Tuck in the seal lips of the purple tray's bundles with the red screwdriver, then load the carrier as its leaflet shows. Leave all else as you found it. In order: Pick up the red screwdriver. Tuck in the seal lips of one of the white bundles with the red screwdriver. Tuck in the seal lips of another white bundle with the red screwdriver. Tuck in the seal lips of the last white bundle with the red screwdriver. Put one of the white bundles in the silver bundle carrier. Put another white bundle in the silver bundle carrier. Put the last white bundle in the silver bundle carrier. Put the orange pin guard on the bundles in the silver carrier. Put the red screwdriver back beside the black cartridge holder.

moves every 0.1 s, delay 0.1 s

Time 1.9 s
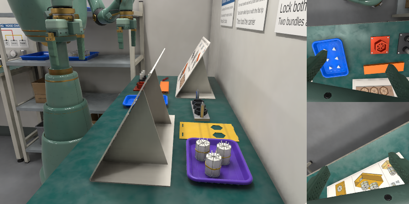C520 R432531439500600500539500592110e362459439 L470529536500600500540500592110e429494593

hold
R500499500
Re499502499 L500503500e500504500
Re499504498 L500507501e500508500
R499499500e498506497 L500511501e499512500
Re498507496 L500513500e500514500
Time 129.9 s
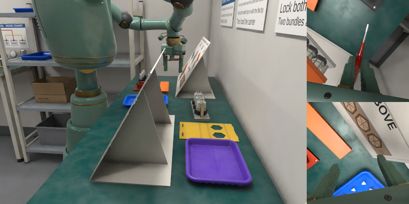C520 R524560537500600500588500452070e525478470 L531560621500600500475500597012e459499614

R489502561501481500500
R489502559501482499500
R491502553501484499500
R492501545501486499500
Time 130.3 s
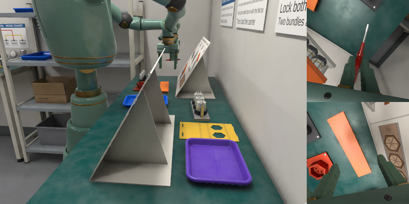C520 R519561563499600500597500477070e520480496 L530560621500600500475500597012e459499614

R495501532501490500500 L500499499500499500500
R497501519500494500500
R499500509
R500500502501499499500
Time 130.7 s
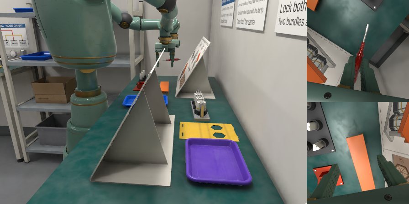C520 R517562577499600499600501492070e513480511 L531559621500600500475500597012e459499614

hold
R500500499
R500500499 L499500500
R499501494
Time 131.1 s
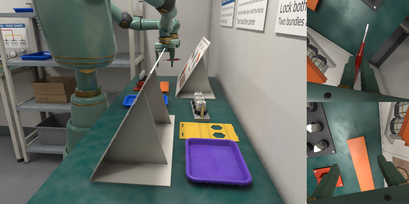C520 R517562578500600500600500493070e512480511 L531559621500600500474500597012e459499614

R499503487
R498507475
R497511465
R497516464
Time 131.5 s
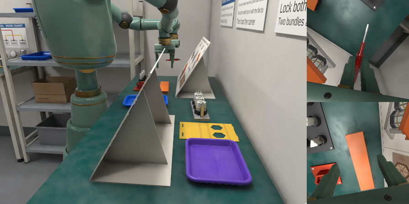C520 R516564573500600500600500493070e515481506 L530560621500600500475500597012e459499614

R498522472
R498530484
R499534493
R499528499
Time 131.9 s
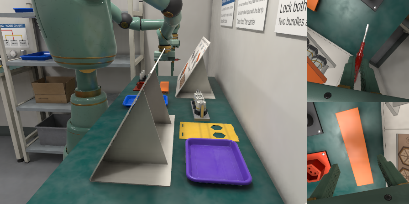C520 R515573561500600500600500493070e517485496 L530560621500600500474500597012e459499614

R500519499 L500499500
R500508500
hold
hold
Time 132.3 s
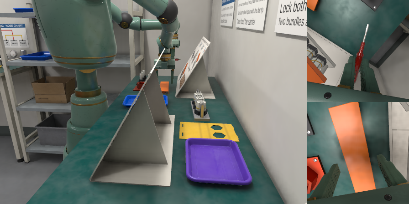C520 R515582560500600500600500493070e514491498 L531559621500600500474500597012e459499614

hold
hold
R500506500
R500512500
R499515500
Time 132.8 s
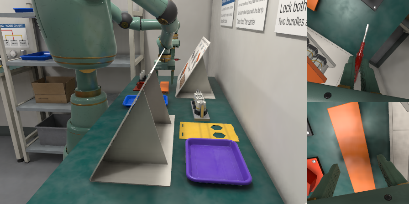C520 R515584560500600500600500493070e514491498 L531559621500600500474500597012e459499614

R499514500
R499509500
hold
hold
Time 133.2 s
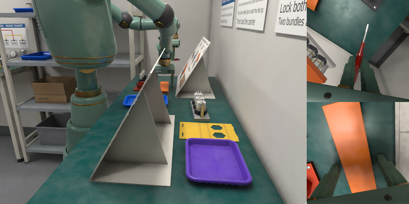C520 R515589561500600500600500493070e511495500 L531559621500600500475500597012e459499614

R500499499500500500460
R500499499500500500460
R500499500500500500460
R500500500500500500490
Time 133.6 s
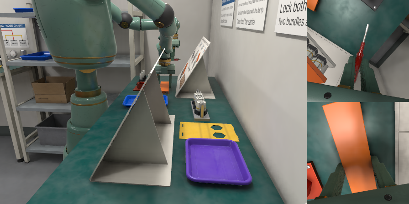C520 R515588560500600500600500493048e511494499 L531559621500600500474500597012e459499614

R500500500500500500490
R499499500500500500490
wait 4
R500500500
hold
hold
R500493499
R500484499
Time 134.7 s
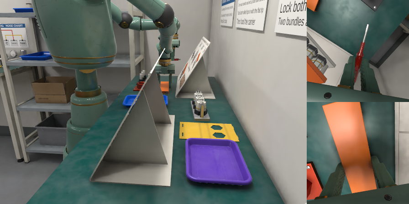C520 R515589561500600500600500493048e511495500 L531559621500600500474500597012e459499614

R500471500
R500460499
R502453491
R503454481
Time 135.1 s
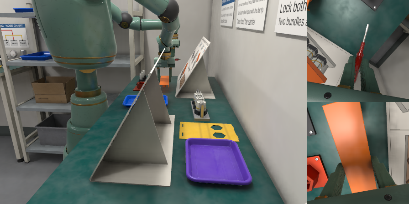C520 R516577560500600501600500493048e516488496 L531559621500600500474500597012e459499614

R507464466
R511476454
R514484444
R515489439
